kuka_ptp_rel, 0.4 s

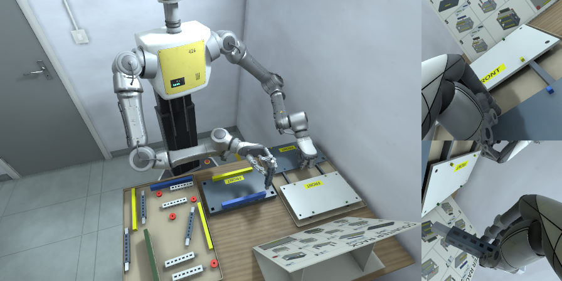R joints 38 20 -65 99 -37 -45 -7, 662 75 191, 99 -11 -10, 11 99 -2, 14, tips 16 38 136, 28 69 138, 7 69 139, -11 44 71. L joints 15 48 -31 104 26 -46 30, 652 330 32, 20 -5 -98, -95 24 -21, 0, tips 22 -47 87, 19 -50 134, 7 -47 80, -11 -44 71. Torso joints 825. Base. Camera 1001 -354 871, -62 34 -71, 50 87 -2

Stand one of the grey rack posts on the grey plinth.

R: PTP_REL {A1 0.00, A2 -8.78, A3 0.17, A4 -9.26, A5 0.96, A6 -4.85, A7 1.67}
R: GRIP(0.6)
L: PTP_REL {A1 0.03, A2 -0.07, A3 -0.03, A4 0.09, A5 -0.15, A6 -0.16, A7 0.07}
